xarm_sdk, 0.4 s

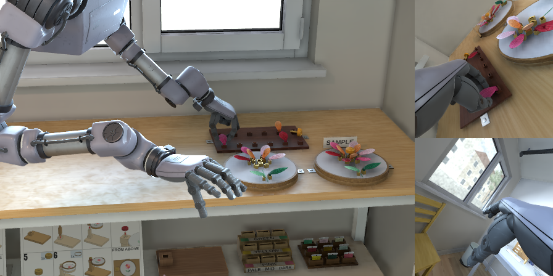R 406 -236 252, 67 -20 -71, 67 -25 70, 96, tips 15 -12 123, 26 105 124, 5 106 125, -16 106 122, -40 102 103. L 236 553 38, -4 11 -99, -93 -38 -1, 22, tips 15 -28 124, 22 -64 125, 5 -65 125, -12 -41 58, -27 -38 53. Base. Camera 669 -1424 930, -22 89 -41, 97 25 2
right.set_servo_cartesian([405.9, -235.9, 252.2, 135.5, -1.7, 71.5])
right.set_gripper_position(850)
right.move_thumb(15.0, -12.0, 123.1)
right.move_index(25.9, 105.4, 124.4)
right.move_middle(5.0, 106.3, 125.3)
right.move_ring(-16.1, 106.2, 121.7)
right.move_little(-39.7, 102.0, 103.2)
left.set_servo_cartesian([235.7, 552.6, 37.7, -179.6, 6.5, -67.8])
left.set_gripper_position(191)
left.move_thumb(15.1, -28.2, 124.3)
left.move_index(22.0, -64.3, 125.4)
left.move_middle(5.0, -65.1, 125.3)
left.move_ring(-11.6, -41.3, 57.7)
left.move_little(-27.2, -38.0, 53.3)
base.move(0.0, 0.0, 0.0)

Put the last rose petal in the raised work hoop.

right.set_servo_cartesian([405.8, -235.6, 252.3, 135.5, -1.7, 71.5])
left.set_servo_cartesian([235.2, 554.2, 55.4, -179.7, 6.5, -67.8])
left.set_gripper_position(57)
left.move_thumb(17.0, -50.2, 117.3)
left.move_index(21.1, -52.9, 121.5)
left.move_middle(5.0, -53.8, 121.2)
left.move_ring(-11.6, -42.5, 56.2)
left.move_little(-27.2, -38.7, 52.2)
